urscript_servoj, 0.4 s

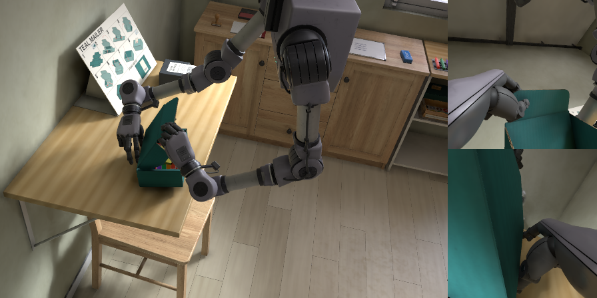R joints 28 -2 38 -122 81 84, 480 -3 1029, -20 36 -91, 14 93 34, 96, tips 15 -13 123, 25 100 126, 5 106 125, -11 40 66, -27 38 59. L joints -18 -5 85 -50 69 58, 379 64 1197, 57 -81 -15, -21 3 -98, 0, tips 23 -51 119, 22 -61 126, 5 -52 126, -12 -43 56, -28 -41 51. Torso joints 739. Base. Camera 306 1209 2133, -7 -75 -66, -100 1 10
servoj([0.4902, -0.0323, 0.6584, -2.1327, 1.4086, 1.4591]) # right
rq_move(0) # right
set_thumb([0.015, -0.013, 0.123]) # right
set_index([0.025, 0.100, 0.126]) # right
set_middle([0.005, 0.106, 0.125]) # right
set_ring([-0.011, 0.040, 0.066]) # right
set_little([-0.027, 0.038, 0.059]) # right
servoj([-0.3059, -0.0860, 1.4880, -0.8745, 1.1963, 1.0157]) # left
rq_move(255) # left
set_thumb([0.023, -0.051, 0.119]) # left
set_index([0.022, -0.061, 0.126]) # left
set_middle([0.005, -0.052, 0.126]) # left
set_ring([-0.012, -0.043, 0.056]) # left
set_little([-0.028, -0.041, 0.051]) # left
set_torso([0.739])
set_base([0.000, 0.000, 0.0000])

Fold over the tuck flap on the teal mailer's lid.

servoj([0.4821, -0.0349, 0.6687, -2.1330, 1.4326, 1.4512]) # right
set_thumb([0.016, -0.012, 0.123]) # right
set_index([0.026, 0.114, 0.121]) # right
servoj([-0.2756, -0.0894, 1.4521, -0.8777, 1.1779, 1.0160]) # left
set_thumb([0.022, -0.075, 0.102]) # left
set_index([0.020, -0.036, 0.115]) # left
set_middle([0.005, -0.028, 0.111]) # left
set_ring([-0.012, -0.042, 0.056]) # left
